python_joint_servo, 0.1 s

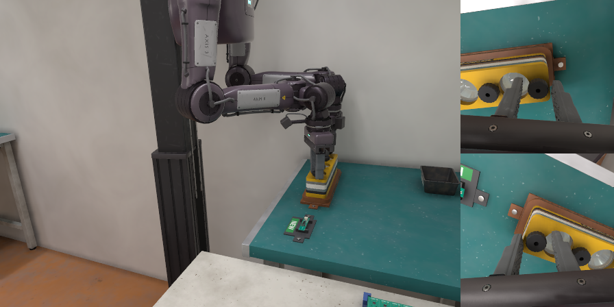R joints -7 6 -45 99 69 -89 140, 317 -71 91, 0 0 -100, -26 97 0, 36. L joints -6 1 -6 96 -70 -89 -129, 360 128 91, 0 0 -100, 42 91 0, 36. Torso joints 902. Base. Camera 278 -992 446, -21 93 -31, 98 20 -5
right.servo_j([-0.130, 0.103, -0.777, 1.730, 1.209, -1.555, 2.450])
right.gripper.move(0.036)
left.servo_j([-0.112, 0.021, -0.099, 1.683, -1.221, -1.560, -2.248])
left.gripper.move(0.036)
torso.move(0.902)
base.move(0.000, 0.000, 0.000)

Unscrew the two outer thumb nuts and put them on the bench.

right.servo_j([-0.129, 0.096, -0.774, 1.723, 1.224, -1.552, 2.519])
right.gripper.move(0.015)
left.servo_j([-0.108, 0.017, -0.094, 1.678, -1.241, -1.563, -2.322])
left.gripper.move(0.015)
